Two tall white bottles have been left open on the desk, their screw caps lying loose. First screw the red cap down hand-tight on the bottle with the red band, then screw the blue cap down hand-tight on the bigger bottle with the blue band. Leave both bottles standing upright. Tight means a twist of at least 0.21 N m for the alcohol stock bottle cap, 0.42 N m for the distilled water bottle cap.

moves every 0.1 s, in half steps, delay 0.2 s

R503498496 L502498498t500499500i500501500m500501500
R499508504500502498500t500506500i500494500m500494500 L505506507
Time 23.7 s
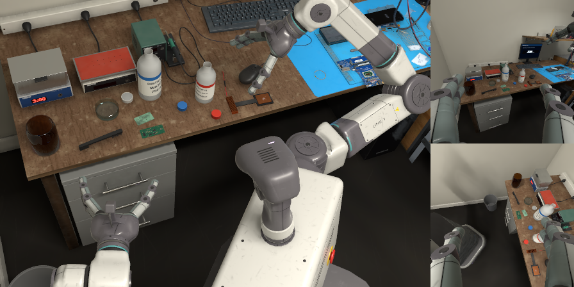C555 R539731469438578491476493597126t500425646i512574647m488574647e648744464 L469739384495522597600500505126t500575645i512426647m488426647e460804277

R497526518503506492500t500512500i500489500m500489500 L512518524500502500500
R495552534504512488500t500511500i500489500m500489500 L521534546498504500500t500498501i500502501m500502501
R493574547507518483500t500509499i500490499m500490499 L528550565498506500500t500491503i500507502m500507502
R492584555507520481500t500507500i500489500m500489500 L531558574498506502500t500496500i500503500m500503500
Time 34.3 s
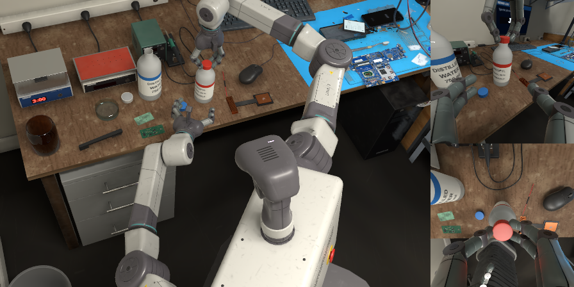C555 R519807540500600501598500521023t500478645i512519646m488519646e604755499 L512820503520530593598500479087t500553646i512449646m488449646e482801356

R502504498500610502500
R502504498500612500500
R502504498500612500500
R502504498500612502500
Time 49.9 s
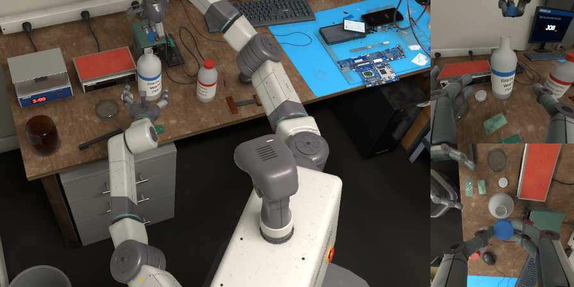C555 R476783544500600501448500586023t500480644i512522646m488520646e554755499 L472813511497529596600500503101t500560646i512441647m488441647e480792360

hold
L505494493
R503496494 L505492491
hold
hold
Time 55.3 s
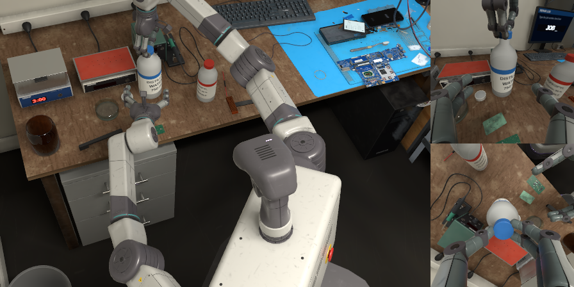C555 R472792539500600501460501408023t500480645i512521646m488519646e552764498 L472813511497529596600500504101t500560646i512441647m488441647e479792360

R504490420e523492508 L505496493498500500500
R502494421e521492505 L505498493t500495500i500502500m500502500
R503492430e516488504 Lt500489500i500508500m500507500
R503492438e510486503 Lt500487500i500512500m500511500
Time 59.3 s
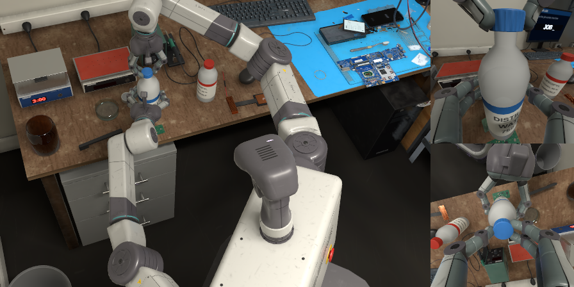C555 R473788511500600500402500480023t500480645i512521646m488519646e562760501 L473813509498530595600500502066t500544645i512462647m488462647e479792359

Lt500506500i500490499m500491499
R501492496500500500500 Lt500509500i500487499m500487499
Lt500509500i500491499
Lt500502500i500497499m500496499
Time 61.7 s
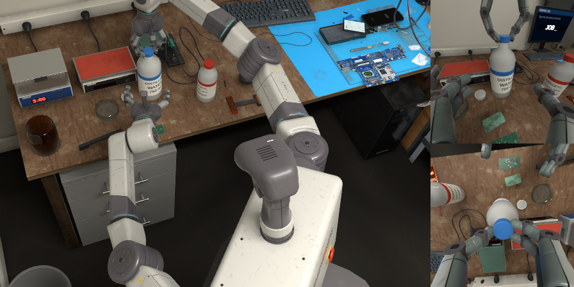C555 R472797541500600500405500467023t500480645i512521646m488519646e554759499 L473812510497530595600500503106t500562645i512439646m488439647e479791359

Rt500499500i500502500m500502500
Rt500499500i500502500m500502500
Rt500499500i500503500m500503500
R503498496t500497499i500504500m500504500
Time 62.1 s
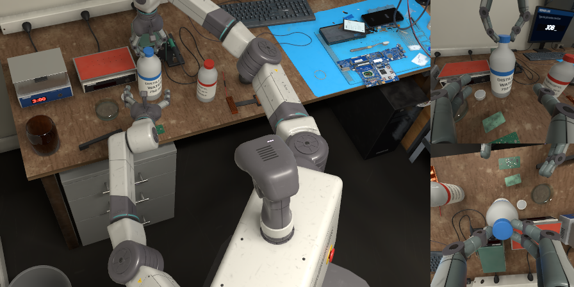C555 R472797541500600500405500467028t500476645i512523646m488521646e554759499 L473812510497530595600500503106t500562645i512439646m488439647e479791359

Ri500502500m500503500
Rt500498499
hold
R503484496t500494500i500506500m500507500 L504492486t500499500i500501500m500501500
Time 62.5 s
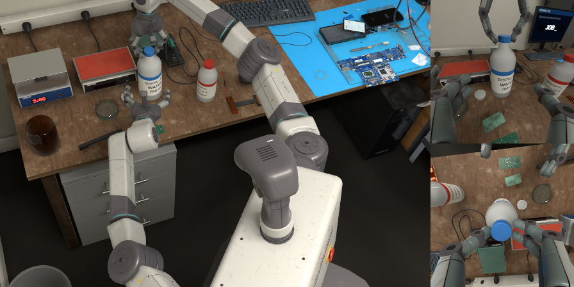C555 R472797541500600500405500467035t500473645i512526646m488524646e554759499 L473812510497530595600500503106t500562645i512439646m488439647e478791359

R503464496t500493501i500508501m500509501 L504488472
R508444489503496505500t500495501i500506501m500507501 L504482458
R518438474513488510500t500496500i500505500m500505500 L506480448
R529444466520482515500t500496500i500504500m500504500 L508480451
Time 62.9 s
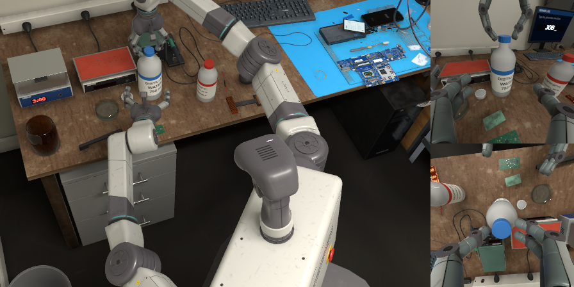C555 R472793541500600500406500467047t500467645i512531647m488531646e555757499 L473811507497530595600500504104t500561645i512440646m488440647e474793355

R536460461522480515500 L506484460
R536472461524480516500t500497500i500503500m500503500 L504490474
R535478459524480516500
R530478460524482516500t500498500m500502500 L503496494
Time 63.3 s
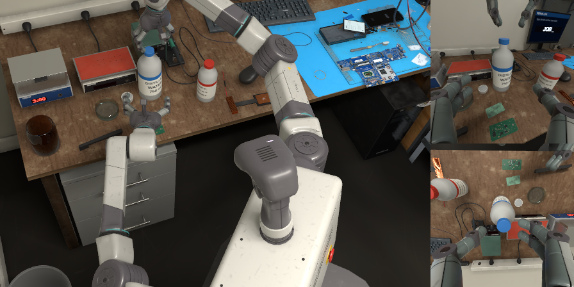C555 R478783535488598514411496455055t500463645i512536647m488535647e573757502 L473808498496530595600500504104t500561645i512440646m488440647e470796348

R528480466520484513500
R523484471517486509500i500501500
R518486476513490506500m500501500
R510490485508494503500
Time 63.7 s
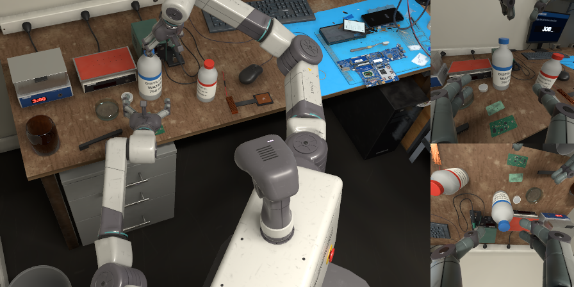C555 R484780528475593528418495443058t500462645i512537647m488537647e587756502 L474808497497530595600500504104t500561645i512440646m488440647e469796347

R505494493
R501496496500500500500
hold
hold
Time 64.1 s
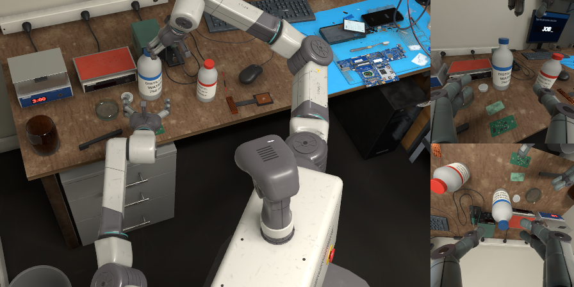C555 R485779526472591532420497440059t500461645i512537647m488538647e590756502 L474808497497530595600500503104t500561645i512440646m488440647e469796347

R503496496
hold
L500496498
hold
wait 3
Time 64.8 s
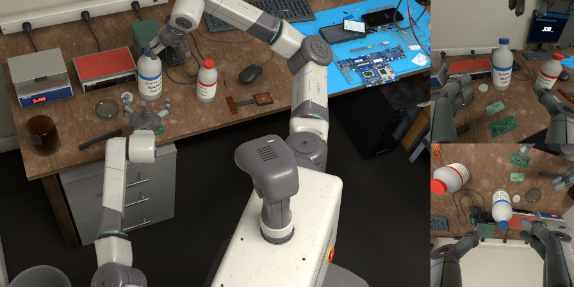C555 R485779526472591532420497440059t500461645i512537647m488538647e590756502 L473808498497530595600500503104t500561645i512440646m488440647e469796347

hold
hold
hold
hold
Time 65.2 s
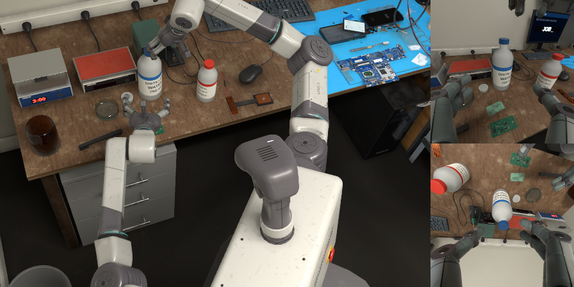C555 R485779526472591532420497440059t500461645i512537647m488538647e590756502 L473808498497530595600500503104t500561645i512440646m488440647e469796347

hold
hold
hold
hold
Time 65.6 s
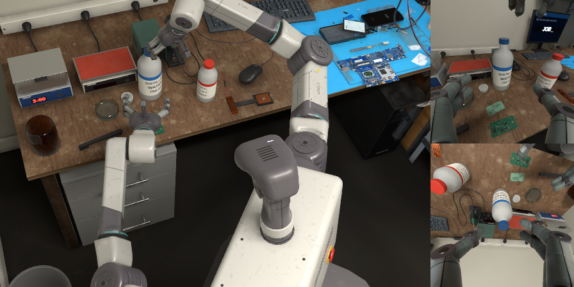C555 R485779526472591532420497440059t500461645i512537647m488538647e590756502 L473808498497530595600500503104t500561645i512440646m488440647e469796347

done
